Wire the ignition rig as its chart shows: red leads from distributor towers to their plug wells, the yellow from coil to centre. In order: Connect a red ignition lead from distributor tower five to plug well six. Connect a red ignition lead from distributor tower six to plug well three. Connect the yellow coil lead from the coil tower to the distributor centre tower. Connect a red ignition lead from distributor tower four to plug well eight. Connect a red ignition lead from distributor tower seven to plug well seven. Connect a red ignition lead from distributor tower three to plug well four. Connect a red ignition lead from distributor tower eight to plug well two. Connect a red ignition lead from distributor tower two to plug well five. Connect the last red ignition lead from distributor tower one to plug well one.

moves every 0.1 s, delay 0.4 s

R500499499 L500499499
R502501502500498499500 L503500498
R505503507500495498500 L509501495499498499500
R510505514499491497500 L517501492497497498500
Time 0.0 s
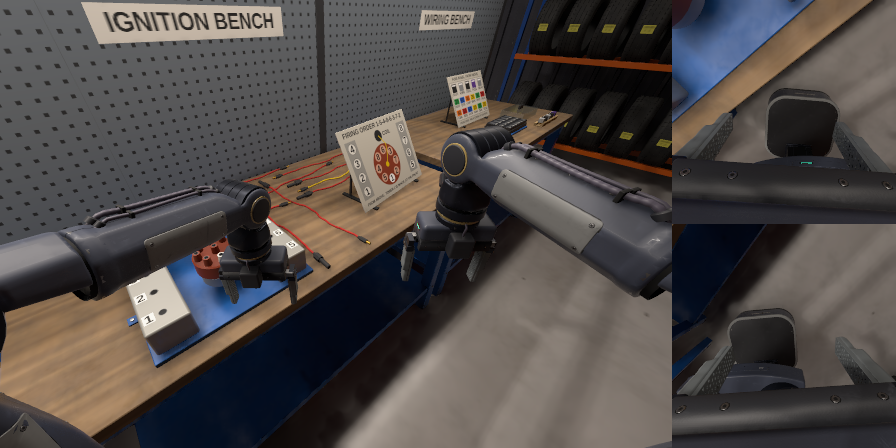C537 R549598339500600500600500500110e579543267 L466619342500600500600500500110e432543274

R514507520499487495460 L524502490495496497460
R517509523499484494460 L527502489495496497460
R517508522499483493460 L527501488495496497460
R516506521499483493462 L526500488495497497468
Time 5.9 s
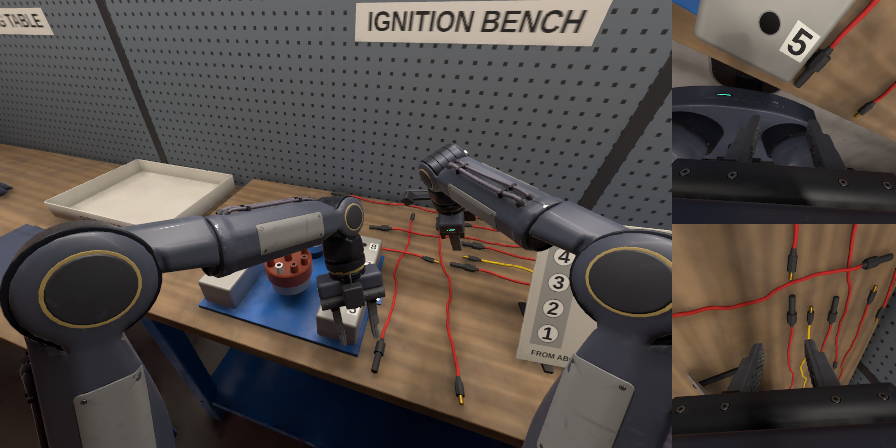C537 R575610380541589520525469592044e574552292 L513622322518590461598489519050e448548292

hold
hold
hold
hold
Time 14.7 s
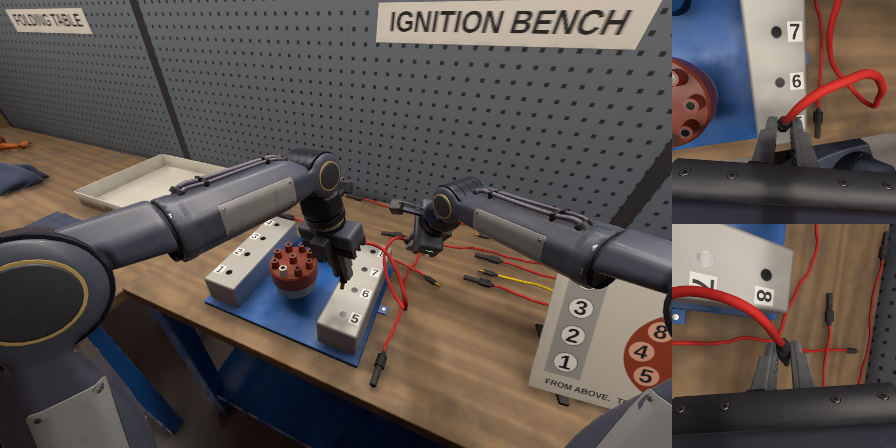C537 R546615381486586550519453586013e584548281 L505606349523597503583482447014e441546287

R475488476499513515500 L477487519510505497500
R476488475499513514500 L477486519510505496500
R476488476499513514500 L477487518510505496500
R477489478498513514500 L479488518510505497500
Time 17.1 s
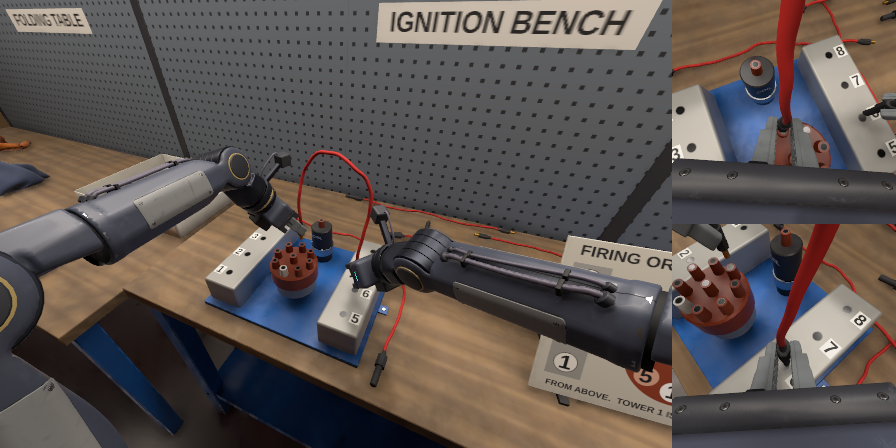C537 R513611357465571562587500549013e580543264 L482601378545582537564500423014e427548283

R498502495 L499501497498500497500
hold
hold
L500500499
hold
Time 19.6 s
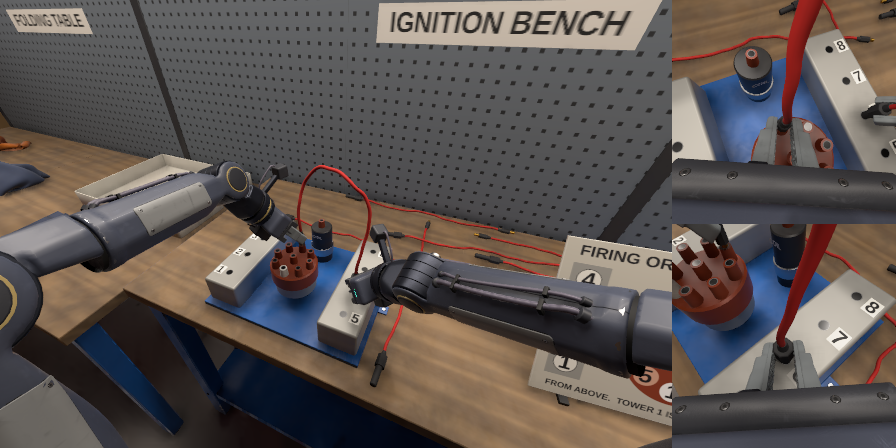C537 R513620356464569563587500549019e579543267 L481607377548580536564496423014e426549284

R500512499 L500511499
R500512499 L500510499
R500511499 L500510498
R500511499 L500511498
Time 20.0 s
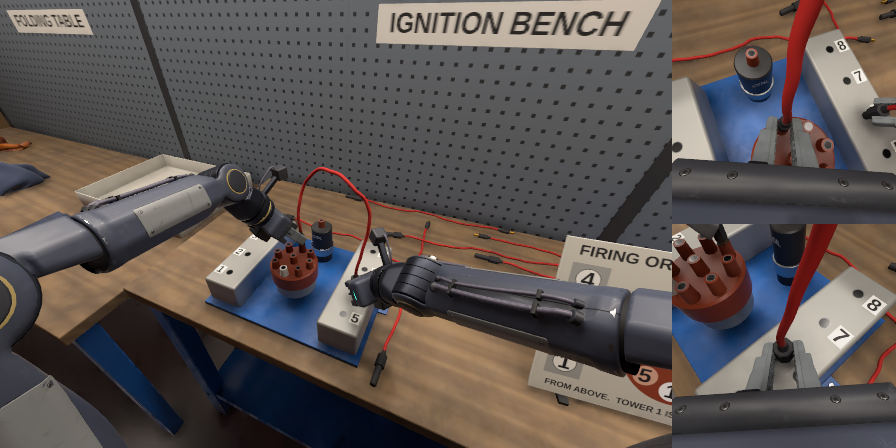C536 R513621357464569563587500549019e578543268 L481608378548580536564496423014e426549284

R500511499
R501510498
R501509498
hold
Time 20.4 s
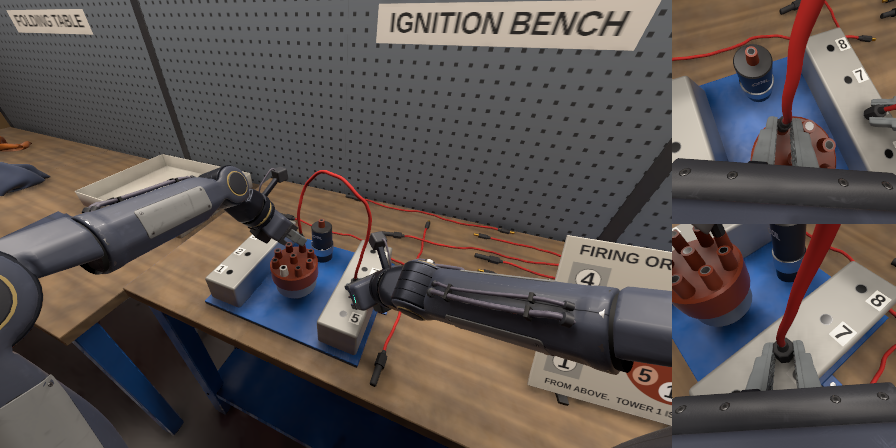C536 R513624357464569563587500549019e577543270 L481609378548580537564497423014e425549285

R501507499 L500509499
R501505499 L500507499
R501504499 L500505499
R501502499 L500503499
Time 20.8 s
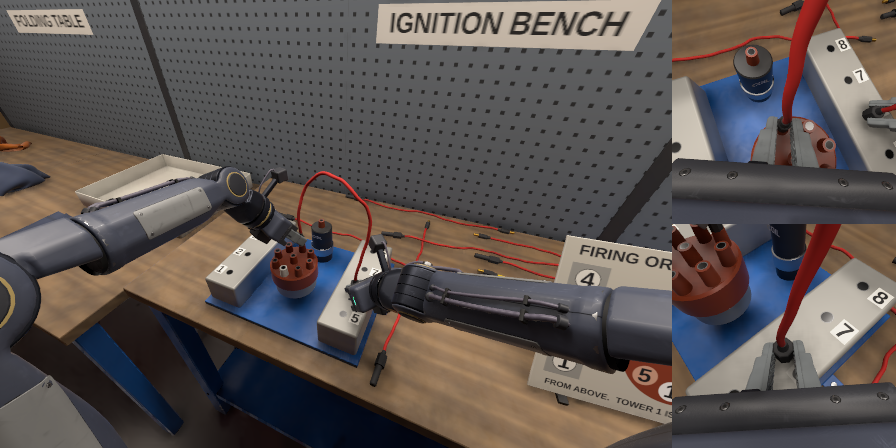C536 R513625357464569563587500549019e577543270 L481609378548579537564497423014e425549284

R500500499 L500501498
R500498498 L500499498
hold
R501498498
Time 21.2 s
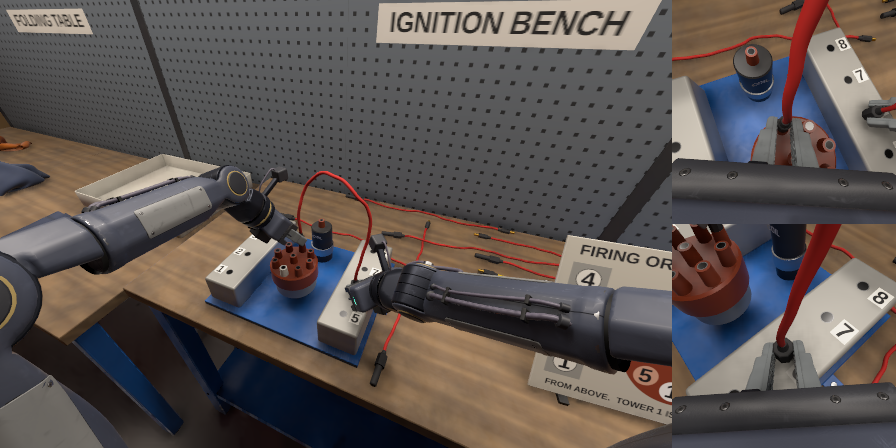C537 R513625357464569563587500549019e577543270 L481608378548580536564496423014e425549284

hold
hold
R500499499
hold
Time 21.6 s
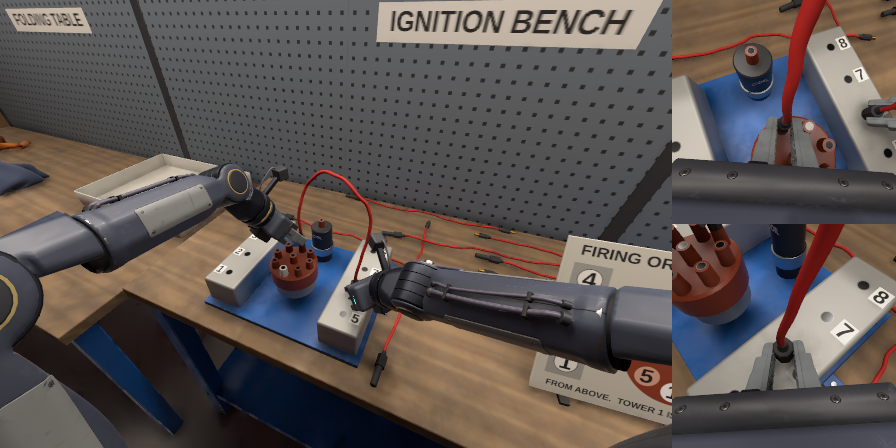C537 R513625356465570562587500549019e577543269 L481608377548581535564496423014e426549284

hold
hold
R500499499500500500510 L500499498500500500510
R500499499500500500509 L500499498500500500509
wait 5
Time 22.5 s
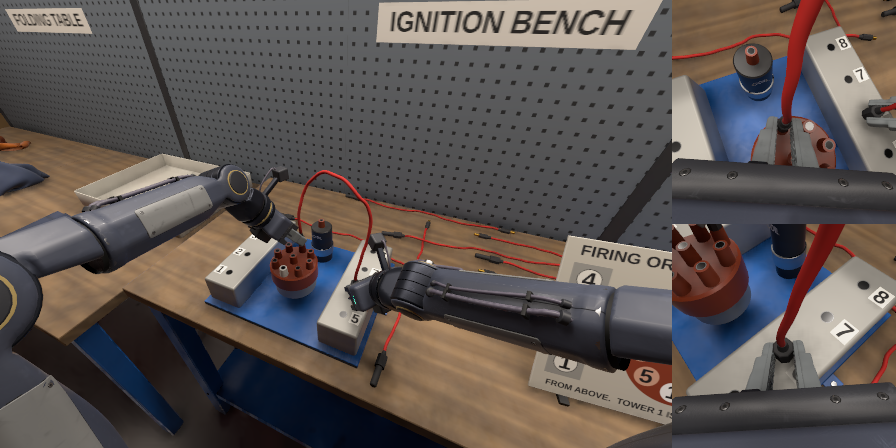C537 R513625356465570562587501549026e577543269 L481608377547580536564496423014e426548284

R502496496 L498495498
R504491493 L496488496
R506484489 L492478492
R507479487 L489472490
R508475484 L486467488
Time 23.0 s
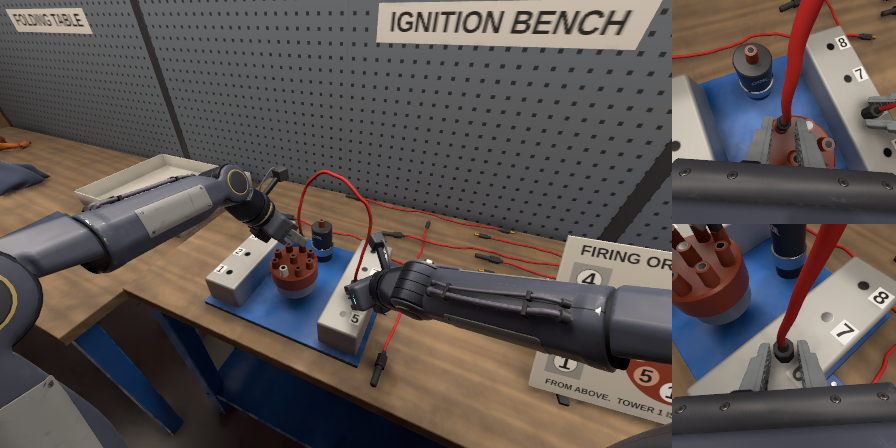C537 R513625356465570562587501549028e577543270 L481608377547581535564496423023e426548284

R508474483 L485465488
R509473483 L484464488
R510474484500499499500 L484465489499501501500
R513477488499497497500 L482470492499503504500
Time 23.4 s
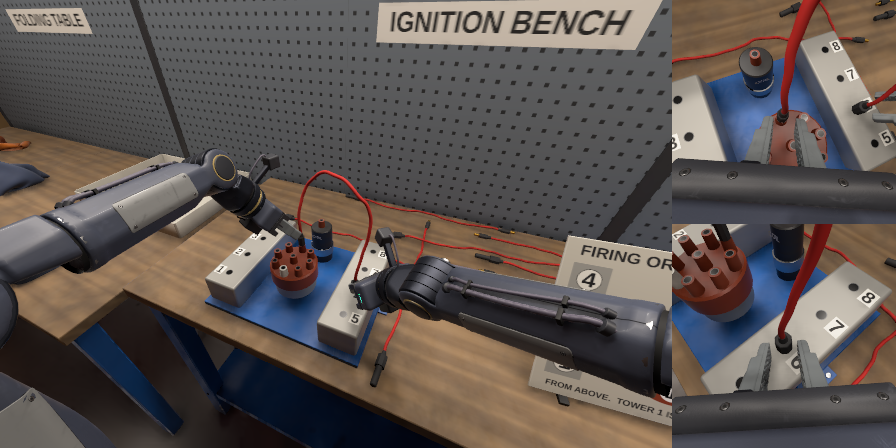C537 R515618352465570562587500549028e580542263 L478599374547581535564496423023e425547280

R516482495499494494521 L479477495498504507525
R519491506498490491500 L474489501498506510500
R521501516497488488500 L473502507497507512500
R521509525496488486500 L472513513497507513500
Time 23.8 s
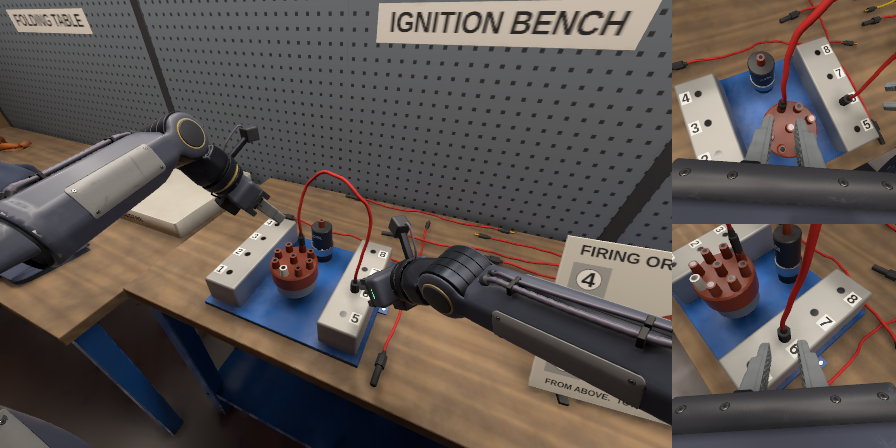C537 R519607345465570562587499550028e583543249 L471585370547581535563496423023e424545274

R519513529497489485500 L473517515496507514500
R516513528497489485500 L474518515496507514500
R515512526497489485500 L475518515497506513500
R513510524496490485500 L476517514497506513500
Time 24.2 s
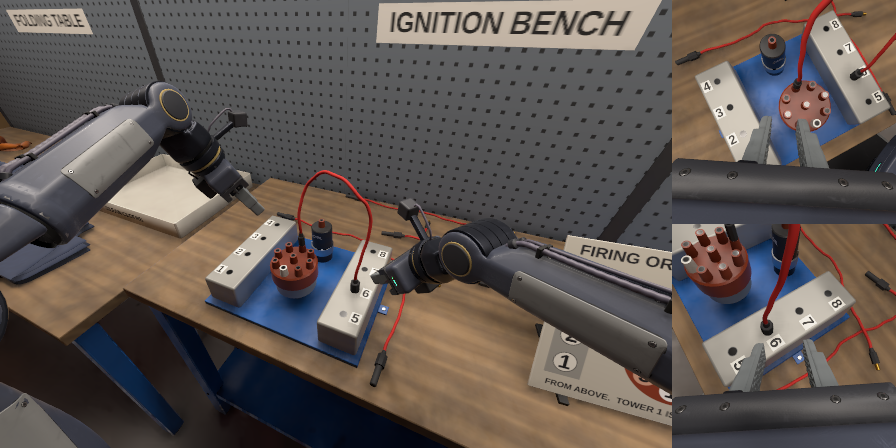C537 R527605349467577554578490562048e583543249 L460582371537589528556502417034e425547278

R511509524496490484500 L477516514497506513500
R509507522497490484500 L479515513497505513500
R509506519497491485500 L480513511497505512500
R507504515497492488500 L484510509497504510500
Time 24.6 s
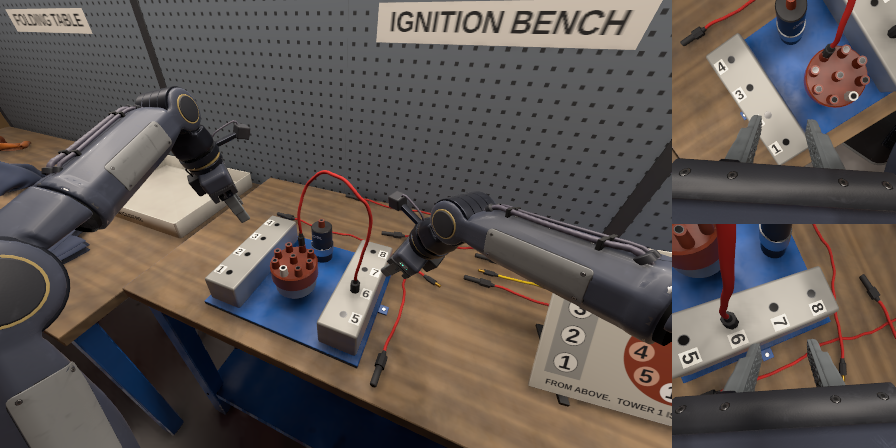C537 R534610361476586546564478574049e581543263 L449589378522595520547508412048e427550289

R505503510498494491500 L488508507498503507500
R503501504 L494504503499501504500
hold
hold
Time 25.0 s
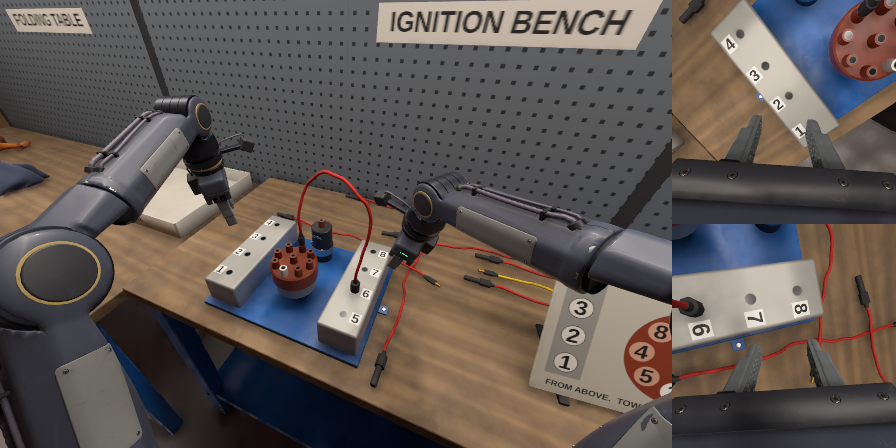C537 R538613370490592538547470583049e578545277 L440595383506599514538511408048e429555297

R500500499
hold
hold
hold
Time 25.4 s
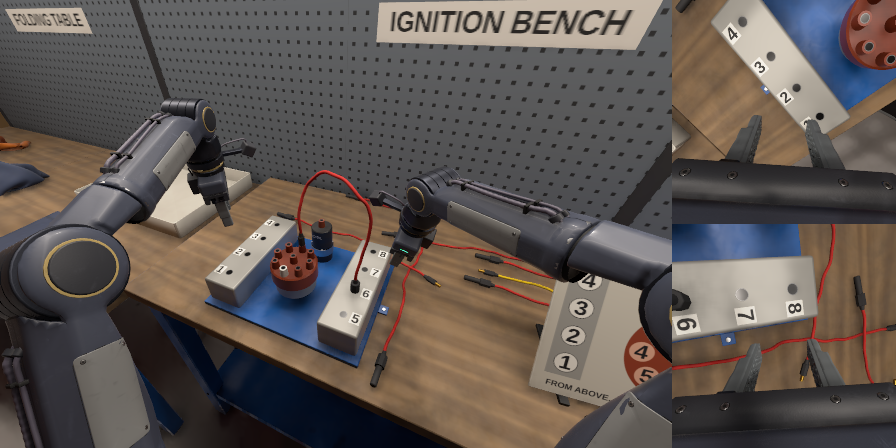C537 R539614372494593537542469585049e576546281 L438597384502599512537511408048e431557301

L501500499
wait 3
B500501498
B501507490
B502517477
B504527462
B505536450
